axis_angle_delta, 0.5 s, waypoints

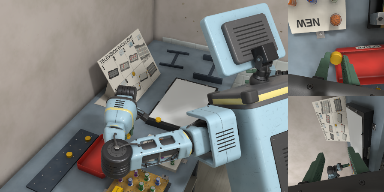R 448 -244 158, 56 82 -8, -7 -6 -100, 50. L 371 442 90, 1 1 -100, -37 93 0, 25. Base. Camera -577 804 1025, 74 -34 -59, -42 -91 1

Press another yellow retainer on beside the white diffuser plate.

right position: 0.0 0.0 0.0
left position: -0.6 -20.4 0.1; rotation: -0.93 0.36 -0.09 0.6; gripper: 0.0
base: 0.0 0.0 0.0
